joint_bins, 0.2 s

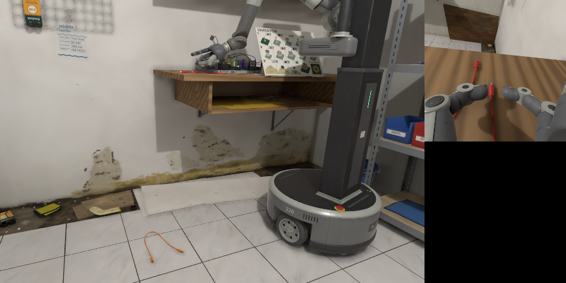R joints -47 50 -25 109 -31 -62 130, 631 433 911, 41 76 -51, 91 -38 18, 22, tips 0 -24 158, 30 125 157, 0 21 160, -30 125 157. Torso joints 769. Base. Camera -717 1423 928, 74 -61 -28, -63 -78 3

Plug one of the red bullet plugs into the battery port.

127 136 128 123 133 126 129 37 128 128 128 128 128 128 128 128 128 128 128 128 129 128 128 128
